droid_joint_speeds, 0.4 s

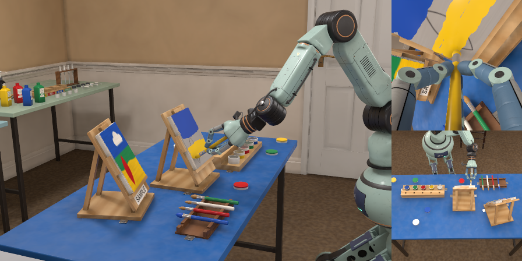R joints -28 19 113 -101 40 -51, 564 147 156, 78 -24 -58, -56 15 -81, 6, tips 0 -12 145, 10 4 145, -8 4 145. Torso joints 177. Base. Camera 427 1634 608, 12 -96 -25, -99 -12 -1

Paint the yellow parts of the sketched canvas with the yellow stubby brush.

[-0.01, 0.03, 0.05, -0.08, 0.03, 0.12, 0.92, 0.000, 0.000, 0.000, 0.000, 0.000, 0.000, 0.000, 0.000, 0.000, 0.000, 0.000, 0.000, 0.000]
